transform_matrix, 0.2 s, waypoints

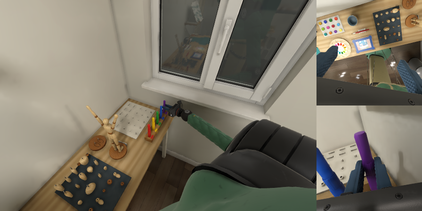R 724 -563 889, 96 25 -14, 25 -97 0, 20. L 562 308 1551, 0 0 -100, 0 -100 0, 110. Base. Head -37 43. Camera 125 -50 1652, 58 -43 -69, -60 -80 0
right matrix: 0.139 0.253 0.957 0.724 0.035 -0.968 0.250 -0.563 0.990 -0.001 -0.144 0.889; gripper: 0.020
left matrix: 1.000 0.000 -0.002 0.562 0.000 -1.000 0.001 0.308 -0.002 -0.001 -1.000 1.551; gripper: 0.110
base: 0.000 0.000 0.000
head: -0.640 0.759

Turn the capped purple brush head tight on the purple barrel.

right matrix: 0.138 0.037 0.990 0.724 0.010 -0.999 0.036 -0.562 0.990 0.005 -0.139 0.889; gripper: 0.017
left matrix: 1.000 0.000 -0.002 0.562 0.000 -1.000 0.000 0.308 -0.002 0.000 -1.000 1.551
